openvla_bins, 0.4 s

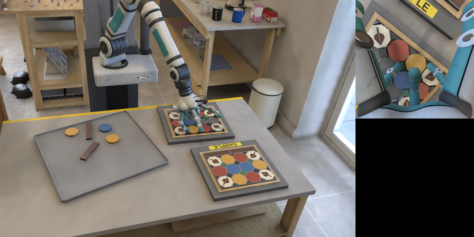R 78 31 1554, 27 91 31, -96 23 17, 104, tips 0 -119 127, 111 -36 130, 24 32 147, 12 -17 93, -39 -12 147. Base. Camera 969, 6 -81 -58

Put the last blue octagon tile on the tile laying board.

96 118 121 131 133 135 167 128 128 128 128 128 128 128 128 128 128 128 128 128 128 128 128 128 128
